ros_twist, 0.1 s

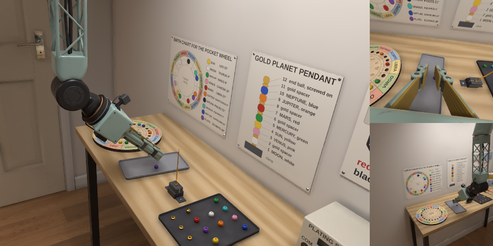R 775 205 61, 73 -5 -68, -8 -100 -1, 23. Base. Camera 346 -568 564, 52 75 -41, 84 -54 8

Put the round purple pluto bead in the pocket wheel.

twist: {linear: {x: -0.013, y: -0.040, z: -0.015}, angular: {x: -0.02, y: 0.03, z: 0.03}}
gripper: {position: 0.023}
cmd_vel: {linear: {x: 0.000, y: 0.000}, angular: {z: 0.00}}
